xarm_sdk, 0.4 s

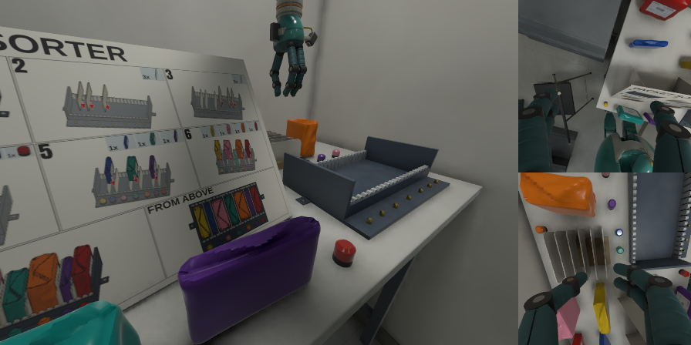R 480 -469 219, -1 1 -100, -96 29 2, 37, tips 0 -34 146, 12 21 147, -12 21 147. L 507 169 357, 0 0 -100, 0 -100 0, 126, tips 0 75 145, 12 -74 147, -12 -74 147. Base. Head -45 24. Camera 171 -65 205, 65 -64 -41, -71 -71 0
right.set_servo_cartesian([480.2, -469.4, 218.8, 179.0, 0.5, -107.0])
right.set_gripper_position(250)
right.move_thumb(0.0, -33.6, 145.9)
right.move_index(11.5, 20.6, 147.0)
right.move_middle(-11.5, 20.6, 147.0)
left.set_servo_cartesian([507.4, 169.0, 357.2, 179.8, -0.2, 0.2])
left.set_gripper_position(850)
left.move_thumb(0.0, 75.1, 145.4)
left.move_index(11.5, -74.1, 146.5)
left.move_middle(-11.5, -74.1, 146.5)
base.move(0.0, 0.0, 0.0)
head.move(-44.9, 24.1)

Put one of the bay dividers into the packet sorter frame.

right.set_servo_cartesian([479.5, -473.5, 143.5, 179.4, 0.2, -105.4])
right.set_gripper_position(114)
right.move_thumb(0.0, -22.1, 145.0)
right.move_index(11.5, 13.1, 146.0)
right.move_middle(-11.5, 13.1, 146.0)
left.set_servo_cartesian([507.5, 169.1, 357.0, 179.8, -0.2, 0.2])
base.move(-0.1, -0.1, 0.0)
